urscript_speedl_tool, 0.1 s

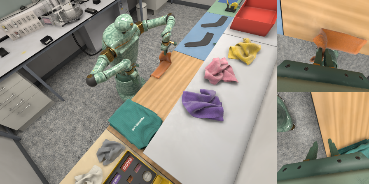R -141 952 751, 25 95 -18, 77 -30 -57, 34. L 153 921 1056, 2 100 3, -60 4 -80, 8. Base. Camera 1054, -10 82 56, 99 12 0

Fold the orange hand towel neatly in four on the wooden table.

speedl(in_tool([-0.017, -0.002, -0.010, 0.00, 0.00, 0.00]), a=5) # right
rq_move(175) # right
speedl(in_tool([0.003, 0.137, 0.010, 0.31, -0.01, 0.03]), a=5) # left
rq_move(241) # left
set_base([0.000, 0.000, 0.00])
